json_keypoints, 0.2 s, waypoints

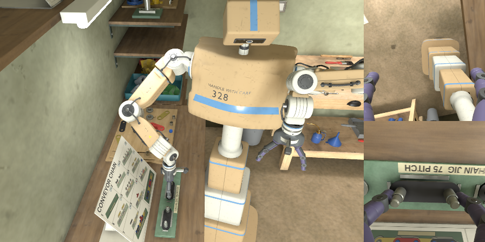R 278 -237 49, 0 0 -100, 97 22 0, 85, tips 0 -50 146, 0 51 147. L 357 201 444, 0 0 -100, 0 -100 0, 126, tips 0 75 146, 0 -74 147. Base. Camera 1092 77 1160, -74 -23 -63, -29 96 0
{"right": {"points": [277.3, -237.1, 169.5, 226.3, -248.7, 49.3, 328.9, -225.2, 49.6], "thumb": [0.0, -50.5, 146.4], "index": [0.0, 51.4, 147.1]}, "left": {"points": [357.0, 201.0, 563.7, 356.7, 128.0, 443.6, 356.7, 274.1, 443.7], "thumb": [0.0, 74.6, 146.0], "index": [0.0, -74.1, 146.5]}, "base": [0.0, 0.0, 0.000]}

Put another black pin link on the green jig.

{"right": {"points": [273.9, -229.4, 164.7, 233.8, -247.7, 44.1, 322.4, -228.1, 45.9], "thumb": [0.0, -26.4, 144.4], "index": [0.0, 15.4, 142.2]}, "left": {"points": [356.8, 200.8, 563.7, 356.7, 127.7, 443.7, 356.7, 273.8, 443.7]}}
